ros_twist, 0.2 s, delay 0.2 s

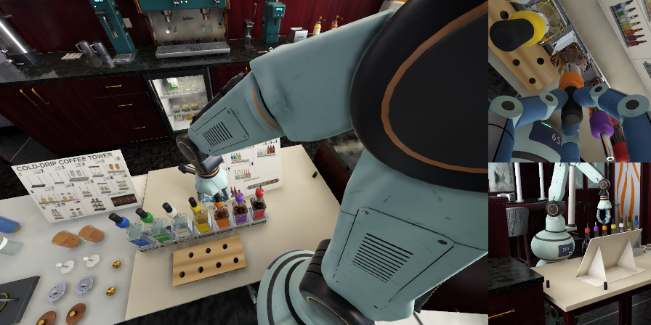R 315 159 1053, 0 0 -100, 28 -96 0, 10, tips 0 -11 145, 12 6 144, -13 8 144. Base. Camera 39 178 1552, 58 -26 -77, -41 -91 0

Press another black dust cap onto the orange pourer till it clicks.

twist: {linear: {x: 0.001, y: -0.001, z: 0.031}, angular: {x: 0.00, y: 0.00, z: 0.00}}
gripper: {position: 0.019}
thumb: {thumb_x: 0.000, thumb_y: 0.000, thumb_z: 0.000}
index: {index_x: 0.000, index_y: 0.000, index_z: 0.000}
middle: {middle_x: 0.000, middle_y: 0.000, middle_z: 0.000}
cmd_vel: {linear: {x: 0.000, y: 0.000}, angular: {z: 0.00}}
